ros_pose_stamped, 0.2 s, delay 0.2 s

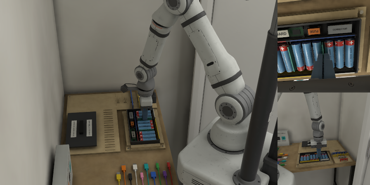R 453 -10 38, 0 0 -100, 68 -73 0, 1. Base. Camera -361 1096 1102, 50 -65 -56, -79 -61 0
pose: {position: {x: 0.4535, y: -0.0097, z: 0.0383}, orientation: {x: -0.930, y: -0.367, z: -0.001, w: 0.000}}
gripper: {position: 0.0010}
base: {forward: 0.0000, left: 0.0000, turn_left: 0.000}

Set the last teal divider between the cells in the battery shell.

pose: {position: {x: 0.4538, y: -0.0097, z: 0.0353}, orientation: {x: -0.930, y: -0.367, z: -0.002, w: 0.000}}
gripper: {position: 0.0000}
base: {forward: 0.0003, left: 0.0000, turn_left: 0.000}
